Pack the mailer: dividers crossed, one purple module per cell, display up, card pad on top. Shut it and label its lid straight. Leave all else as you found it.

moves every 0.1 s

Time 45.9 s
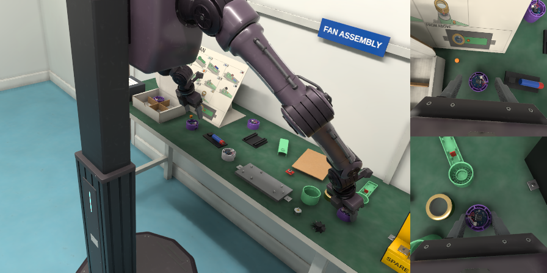C531 R635696478539589522549500413052e562581432 L503683603528592527570500428072e405599584

R498479500500500500490 L497511498499500500500
R495466498500499500500 L496518497
R490456496500498500500 L496523498
R481455501500496500500 L497523498500501500500
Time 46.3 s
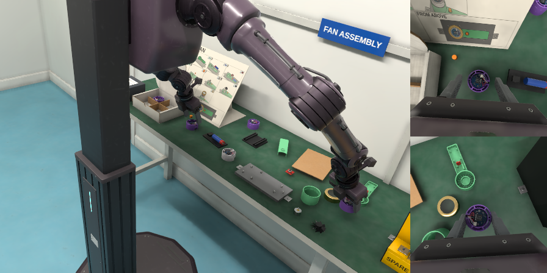C531 R633683477539589522550500413052e563570423 L503691603527593526570499428072e407600583

R470462513500495500500 L498518499
R463471524501494500500 L499511500
R461480531501494500500 L499505500
R461485534500495500500
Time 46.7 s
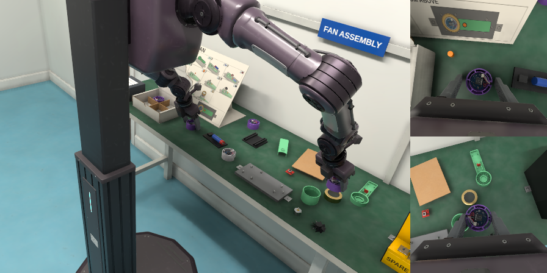C531 R618670485537589526557500418052e564558417 L502697602527593526569500428072e409601583

R461488535500495500500
R461488535500495500500
R460488536500495500500
R461488536500495500500
